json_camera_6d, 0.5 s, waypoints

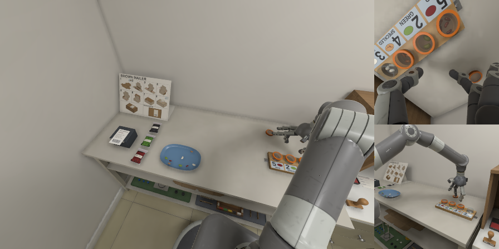R 638 124 817, -2 64 77, -59 -63 51, 63, tips 0 -45 176, 30 122 159, 0 41 178, -30 124 157. Base. Camera 764, 0 -68 -73
{"arm": {"position": [0.638, 0.124, 0.817], "rotation": [-0.809, 0.442, -0.387, -0.588, -0.626, 0.513], "gripper": 0.063, "thumb": [0.000, -0.045, 0.176], "index": [0.030, 0.122, 0.159], "middle": [0.000, 0.041, 0.178], "ring": [-0.030, 0.124, 0.157]}, "base": [0.000, 0.000, 0.000]}

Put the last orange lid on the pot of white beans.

{"arm": {"position": [0.592, 0.030, 0.929], "rotation": [-0.532, 0.681, -0.503, -0.846, -0.395, 0.359], "gripper": 0.063, "thumb": [0.000, -0.045, 0.176], "index": [0.030, 0.125, 0.157], "middle": [0.000, 0.042, 0.178], "ring": [-0.030, 0.124, 0.157]}, "base": [0.000, 0.000, 0.001]}
